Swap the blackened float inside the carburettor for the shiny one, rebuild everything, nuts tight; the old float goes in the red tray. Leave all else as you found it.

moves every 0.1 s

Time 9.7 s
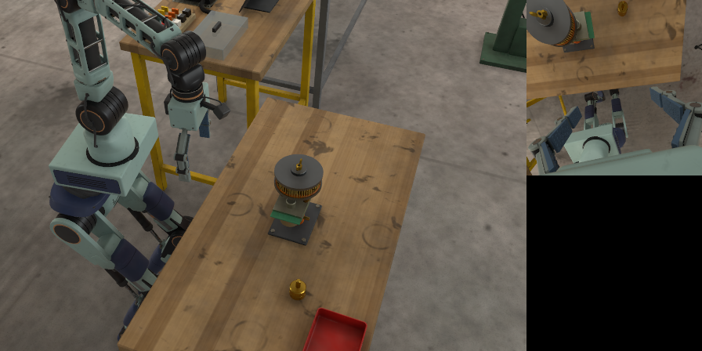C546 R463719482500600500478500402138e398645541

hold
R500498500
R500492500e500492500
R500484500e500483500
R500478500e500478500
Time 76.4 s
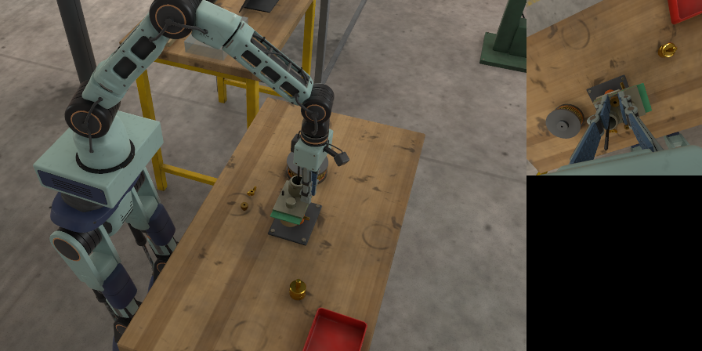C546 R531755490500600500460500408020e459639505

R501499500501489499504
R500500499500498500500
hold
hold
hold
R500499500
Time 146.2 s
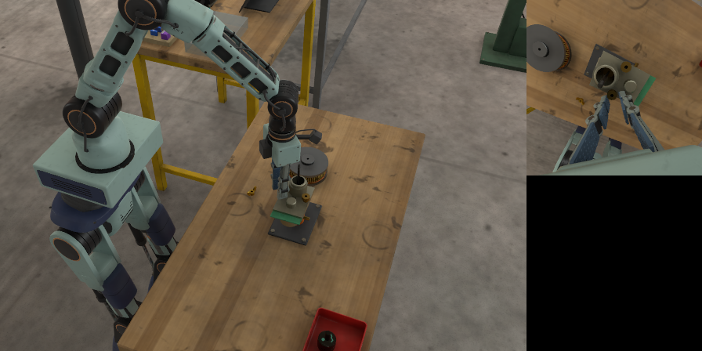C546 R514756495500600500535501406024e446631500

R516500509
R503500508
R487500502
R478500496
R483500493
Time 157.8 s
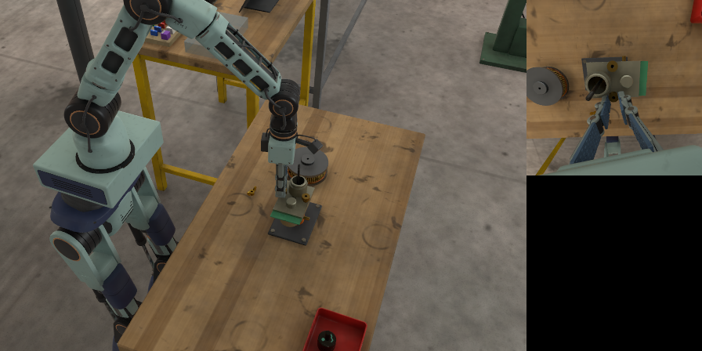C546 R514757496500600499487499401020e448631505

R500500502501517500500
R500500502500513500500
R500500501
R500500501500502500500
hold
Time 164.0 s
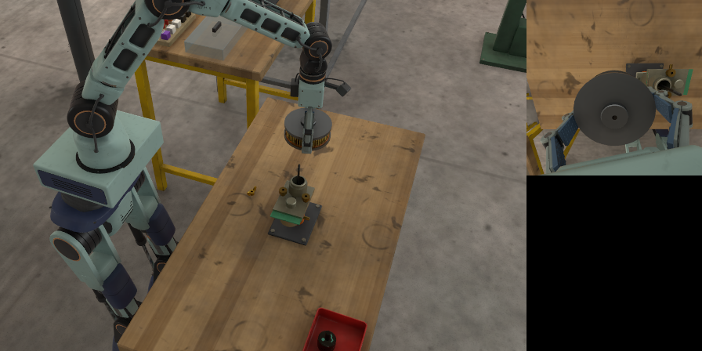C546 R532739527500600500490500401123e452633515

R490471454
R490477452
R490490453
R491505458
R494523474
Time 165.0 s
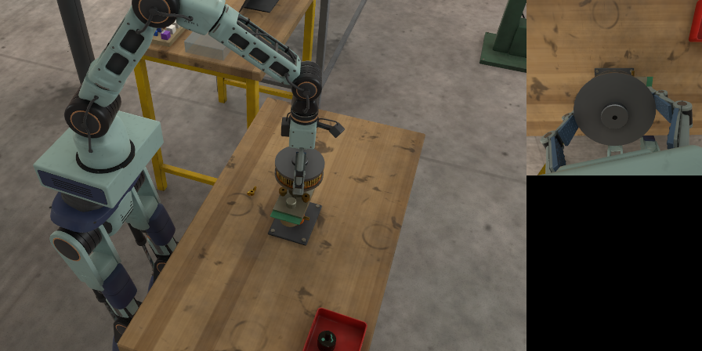C546 R526748499500600500490500401123e451633506

hold
hold
hold
R500499500
R499500500
R499502500
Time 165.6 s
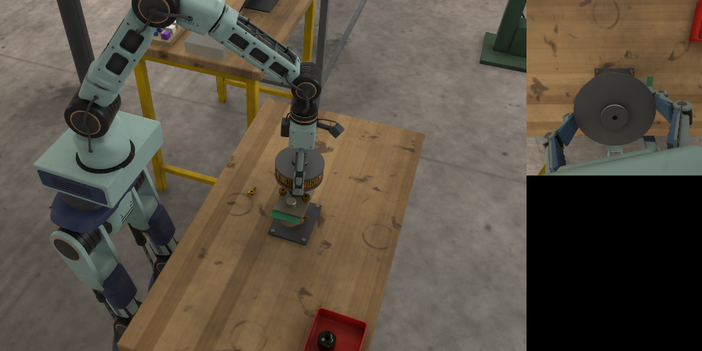C546 R526748499500600500490500401123e451633506

R499503500
R500504500
R500504500
R500504500
R499503500
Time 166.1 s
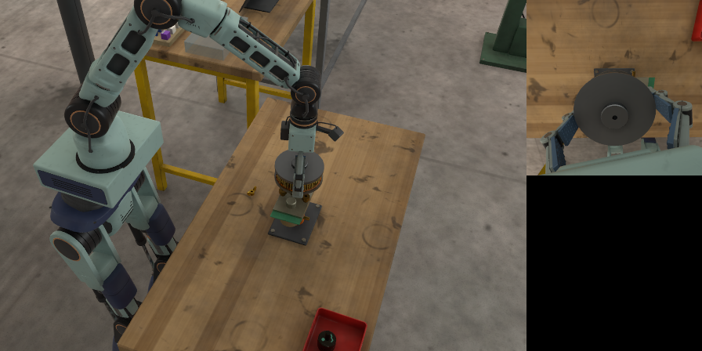C546 R526751499500600500490500401123e452634505

R499504500
R500504500
R500504500
R500503500
R499503500
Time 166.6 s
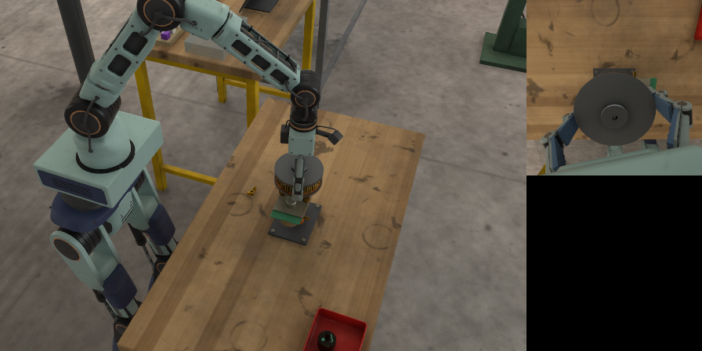C546 R525753499500600500490500401123e453634505

R500504500
R500504500
R500504500
R500502500
hold
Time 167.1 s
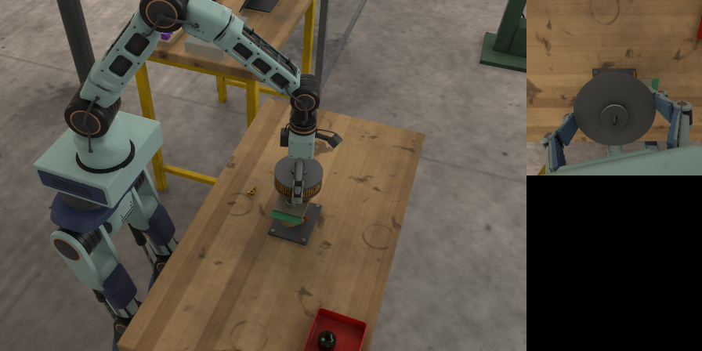C546 R525756499500600500490500401123e454635505

R500500501
hold
hold
R500501500500500500515
hold
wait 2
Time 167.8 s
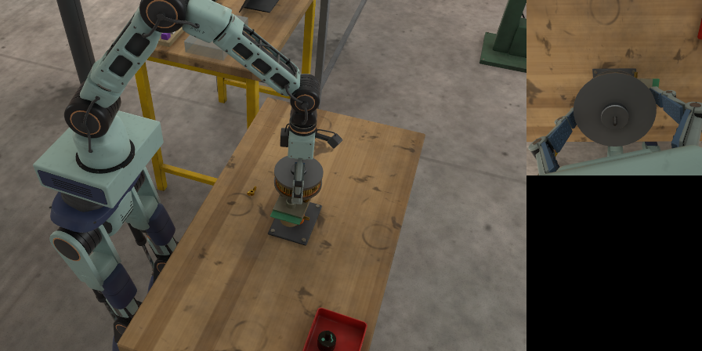C546 R525756500500600500490500401138e454635505

R500493500
R500479500
R498466501
R495459503500499500500
R488461510500495500500
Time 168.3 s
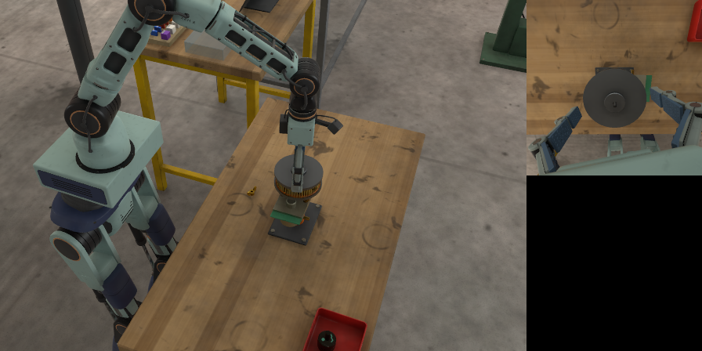C546 R524743500500600500490500400138e448631506

R478465520500491500500
R467476527500489501500
R462488531500488501500
R463505531500488501460
R465521529500488501460
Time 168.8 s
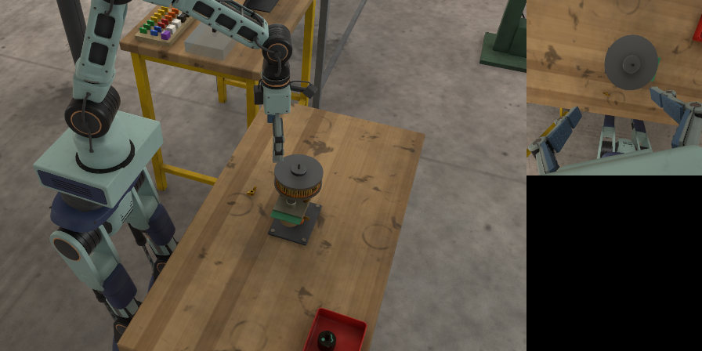C546 R508734514500600500510500401138e430622511

R471534524500488500460
R478542518501488500460
R484547513501488501460
R489549510500488501460
R492550507500488500460
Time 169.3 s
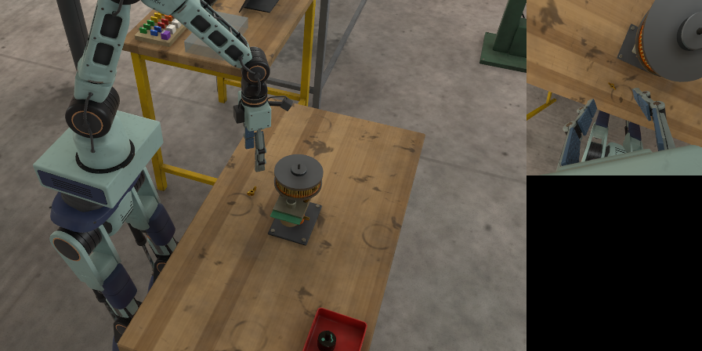C546 R496757523500600499533500405075e436624512

R495550504501489500460
R497544502501491500472
R498536501500495499500
R499522500500498499500
R499509500
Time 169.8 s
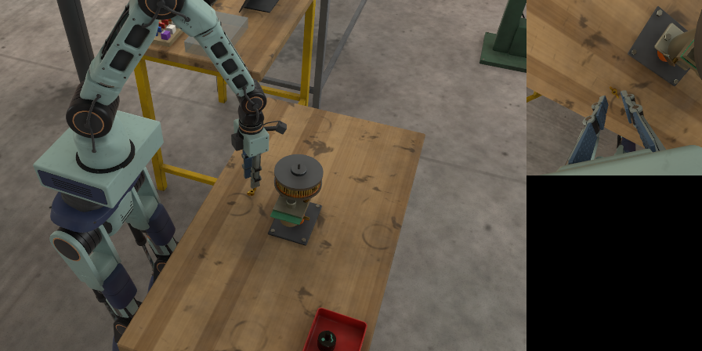C546 R494778525500600500545500411032e451633513

hold
hold
hold
R501511500500498500500
R501522500500497500500
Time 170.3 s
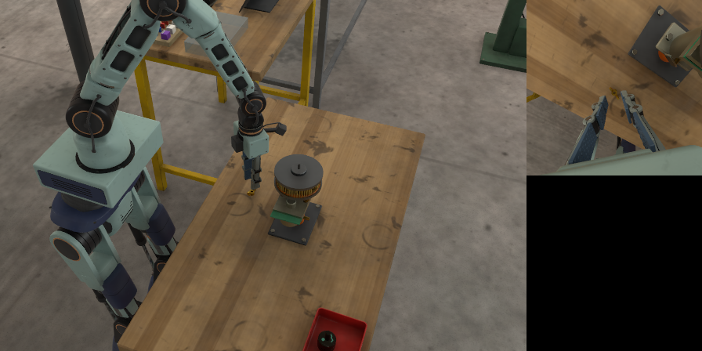C546 R495779525500600500545500411032e453634513

R500527500
R500523500
R500513500
hold
hold
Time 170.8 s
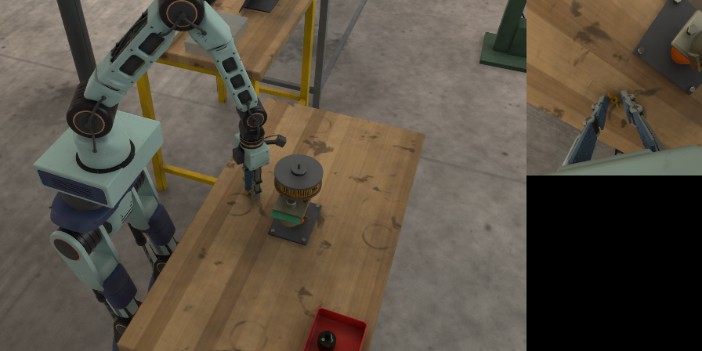C546 R495789525500600500548500412032e460640514

R499500500500500500477
hold
R500500500
hold
hold
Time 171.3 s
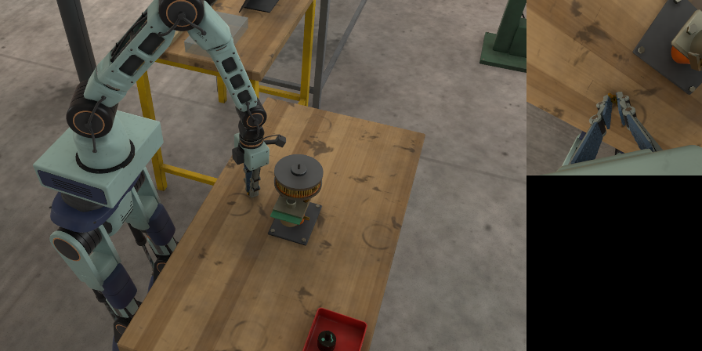C546 R495789525500600500548500412014e460640514

hold
R500500500500500500494
hold
hold
R500487500500498500500
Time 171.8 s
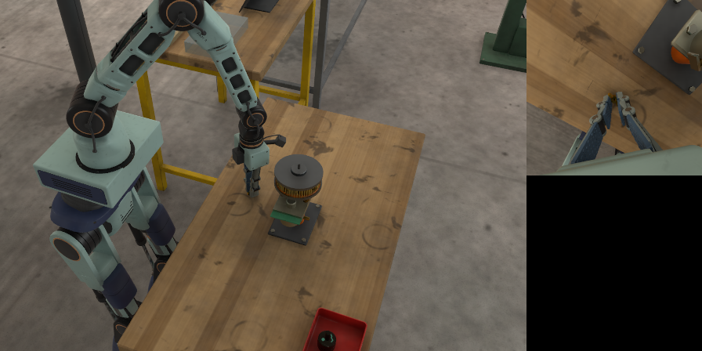C546 R495789525500600500548500412013e460640514

R501472500500496500500
R501460499500489500500
R503453497500482500500
R506450495500477500500
R508451494500476501500e468483493
